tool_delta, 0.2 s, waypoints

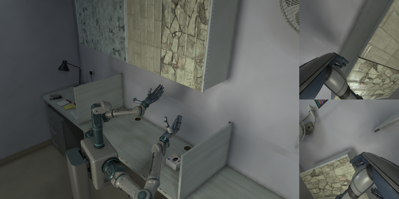R 156 870 1438, -3 -91 42, 86 19 47, 93, tips 15 -10 122, 21 103 119, 4 105 123, -13 105 119, -28 102 98. L 51 842 1831, 33 -92 -21, -67 -7 -74, 93, tips 15 10 122, 21 -103 119, 4 -105 123, -13 -106 119, -28 -102 98. Camera 1517, 0 46 89, 100 -1 0

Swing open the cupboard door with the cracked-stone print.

R497495505510512512500t500500500 L501500511497514493500
